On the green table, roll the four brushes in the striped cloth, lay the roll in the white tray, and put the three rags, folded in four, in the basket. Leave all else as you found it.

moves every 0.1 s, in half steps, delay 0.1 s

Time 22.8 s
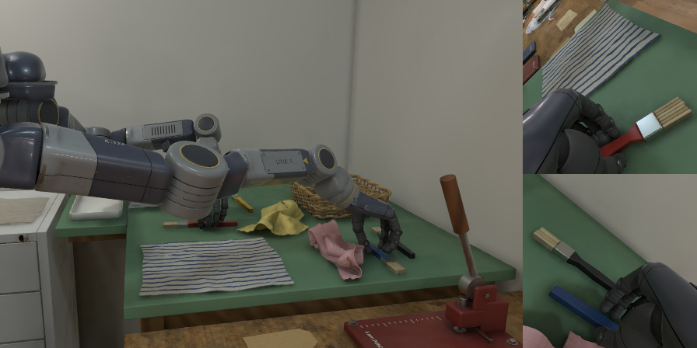C512 R562590496518598505595481525017t515530625i521562626m504563626r488561622l472563609e475540427 L466591536500600500485500599018t515470625i521437626m504437626r488438622l472436609e391552564

Rt502517495i500492497m500495498 Lt501490497i500507498m500501499r500501499
Rt502518494m500495498 Lt501484495i500509497m500502498r500502499
Lt501482494i500509497m500503498r500503499
Ri499493498 Lt501483495r500502499
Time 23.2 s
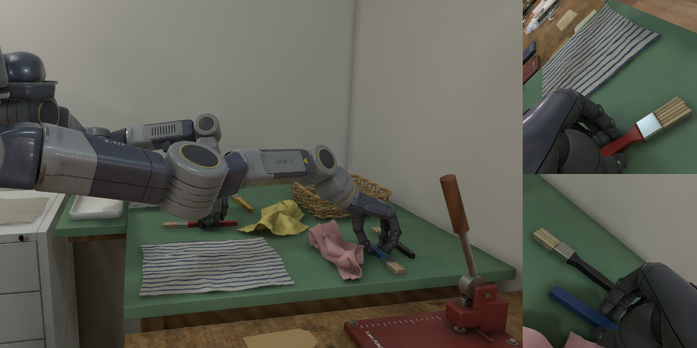C512 R562590496519598505595480525015t515531625i521560625m504561625r487559623l473557609e475540427 L466591536500600500485500599017t515470625i521438626m504438625r487439622l472442609e391552564

Rt501513497i499495499m500497499 Li499510497r500502499
Rt501509498i499497499 L500500498r500503499
Lr501502499
R498512494
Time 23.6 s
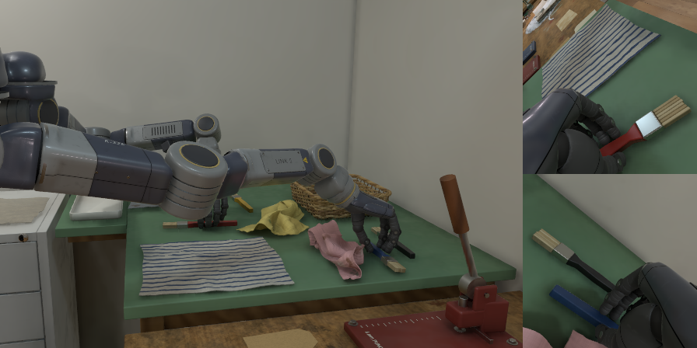C512 R562590496519598506595480525012t515533624i521559625m504561625r487560623l473557609e475540427 L466591536500600500485500599016t515469625i521438626m504438625r487440622l472443609e391552564

R498510494t501510498i500498500r500495498
R498504494t501511497i500497500 L500492498
R498498494 L500484498
R498490494t501512496i500495498m500494498r500499500 L500480498
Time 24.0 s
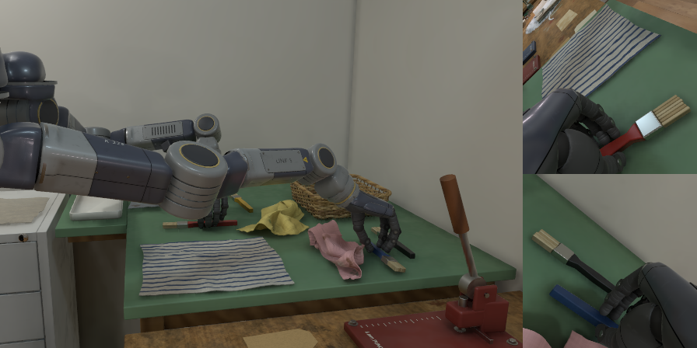C512 R562589496519598505595480526011t515534624i520558625m504561625r487557622l473557609e475540427 L466591536500600500485500599016t515469625i521438626m504438625r488440621l472443609e391552564

R496484494t501513496i500493497l500499500 L500480496
R496478496500500500500i500492497m501493497r501498499 L498478496
R496476498 L496478498
R496476498 L498480498
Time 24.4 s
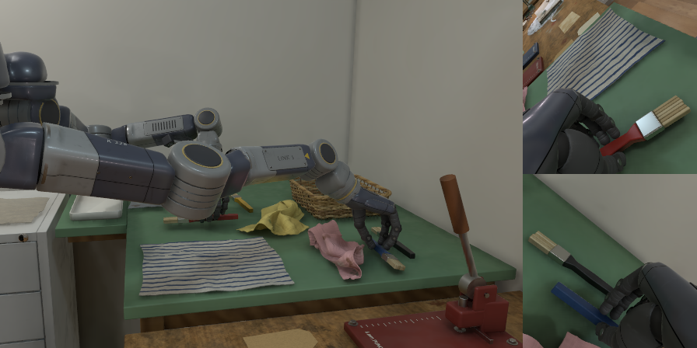C512 R562587496518598505595481525010t515536624i521559625m504562626r487555622l473556609e476540426 L467587536500600500485500599016t515469625i521438626m504438625r488440621l472443609e392550565

R496480498 L498482498
R498488496
L498496498
hold
